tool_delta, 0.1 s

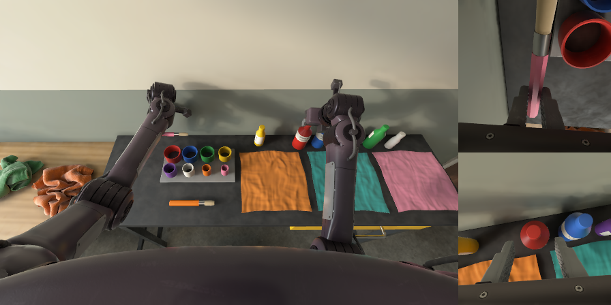R 298 545 466, 5 87 49, 100 0 -9, 51. L -277 628 490, -34 94 0, 0 0 -100, 15. Base. Head 0 57. Camera 1568, 0 84 54, 100 0 0

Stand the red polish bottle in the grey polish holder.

R500500500500500500500 L500500500501500501494 B500500500 E500500
